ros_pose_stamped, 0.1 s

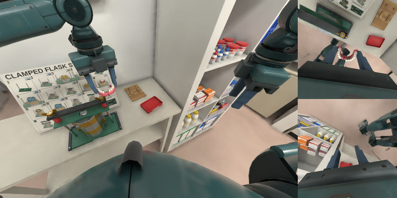R 299 -308 272, 0 0 -100, -87 50 0, 46. L 415 109 272, 1 1 -100, 52 -86 -1, 60. Base. Head -7 46. Camera 109 -10 500, 69 -9 -72, -12 -99 0
right_pose: {position: {x: 0.2988, y: -0.3079, z: 0.2718}, orientation: {x: -0.500, y: 0.866, z: -0.001, w: 0.001}}
right_gripper: {position: 0.0456}
left_pose: {position: {x: 0.4151, y: 0.1094, z: 0.2723}, orientation: {x: -0.963, y: -0.269, z: -0.004, w: 0.004}}
left_gripper: {position: 0.0605}
base: {forward: 0.0000, left: 0.0000, turn_left: 0.000}
head: {pan: -0.124, tilt: 0.797}

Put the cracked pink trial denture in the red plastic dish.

right_pose: {position: {x: 0.2991, y: -0.3075, z: 0.2718}, orientation: {x: -0.500, y: 0.866, z: -0.002, w: 0.000}}
left_pose: {position: {x: 0.4154, y: 0.1098, z: 0.2722}, orientation: {x: -0.963, y: -0.269, z: -0.004, w: 0.003}}
left_gripper: {position: 0.0555}
base: {forward: -0.0015, left: -0.0054, turn_left: -0.009}
head: {pan: -0.121, tilt: 0.797}
